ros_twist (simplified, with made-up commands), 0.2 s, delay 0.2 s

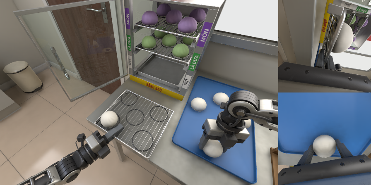R 300 -253 22, -17 2 -98, -8 -100 0, 67. L 351 92 30, 72 -70 2, -2 1 100, 5. Base. Head 3 47. Camera 120 4 491, 68 4 -73, 5 -100 0

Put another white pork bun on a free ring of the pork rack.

right_twist: {linear: {x: 0.000, y: 0.000, z: 0.000}, angular: {x: 0.00, y: 0.01, z: 0.00}}
right_gripper: {position: 0.063}
left_twist: {linear: {x: 0.000, y: 0.000, z: 0.000}, angular: {x: 0.00, y: 0.00, z: 0.00}}
left_gripper: {position: 0.000}
cmd_vel: {linear: {x: 0.000, y: 0.000}, angular: {z: 0.00}}
head: {pan: 0.00, tilt: 0.00}
